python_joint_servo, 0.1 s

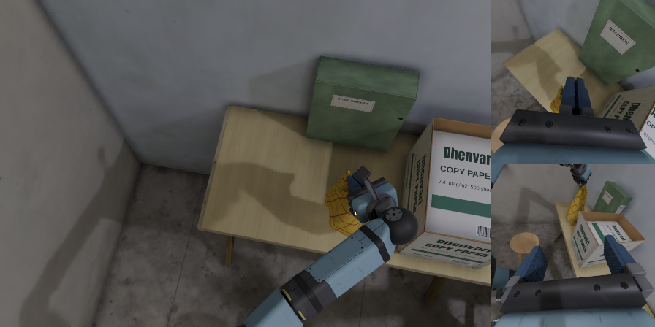R joints 72 18 -24 133 -105 82 4, 385 -52 409, 33 91 -26, 89 -21 40, 94. L joints -39 122 58 108 -117 86 81, 618 458 355, 65 50 -57, 61 -79 0, 3. Torso joints 86. Camera 205 585 1459, 35 11 -93, 20 -98 -4
right.servo_j([1.256, 0.314, -0.417, 2.321, -1.829, 1.439, 0.064])
right.gripper.move(0.094)
left.servo_j([-0.678, 2.129, 1.014, 1.880, -2.034, 1.504, 1.408])
left.gripper.move(0.003)
torso.move(0.086)

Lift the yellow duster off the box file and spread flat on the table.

right.servo_j([1.255, 0.314, -0.418, 2.322, -1.829, 1.438, 0.063])
left.servo_j([-0.678, 2.129, 1.014, 1.880, -2.035, 1.505, 1.412])
left.gripper.move(0.000)
